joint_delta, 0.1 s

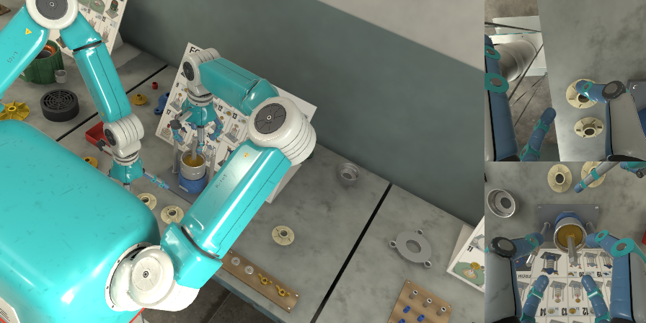R joints 126 39 -101 94 126 -73 23, 428 -50 211, 0 2 -100, 69 72 1, 67, tips 0 -41 123, 40 0 123, 0 39 123, -39 0 123. L joints 134 24 -119 125 -66 35 143, 282 48 61, -1 0 -100, 74 67 -1, 38, tips 0 26 123, 93 0 111, 0 -26 123, -96 0 109. Torso joints 365. Base. Camera -220 -506 1004, 61 30 -74, 56 -82 13

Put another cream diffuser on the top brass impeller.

R522579500595503498517513t500494500i508500500m500508500r492500500 L490502513471520524473499t500500500i503500497m500500500r501500500 B500500500
